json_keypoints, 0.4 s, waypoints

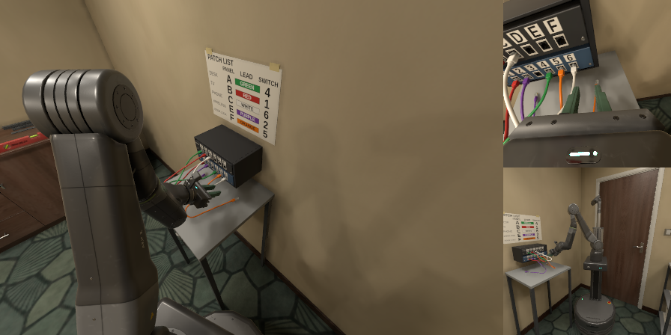R 197 -494 132, -26 -78 -56, -90 41 -15, 28. Base. Head -67 42. Camera -137 -79 718, 29 -69 -67, -92 -38 0
{"arm": {"points": [228.1, -399.4, 199.7, 218.5, -503.4, 135.9, 175.2, -483.7, 128.5]}, "base": [0.0, 0.0, 0.000], "head": [-1.177, 0.732]}

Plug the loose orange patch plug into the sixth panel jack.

{"arm": {"points": [168.1, -430.4, 137.1, 178.7, -526.6, 62.2, 136.0, -509.0, 48.9]}}
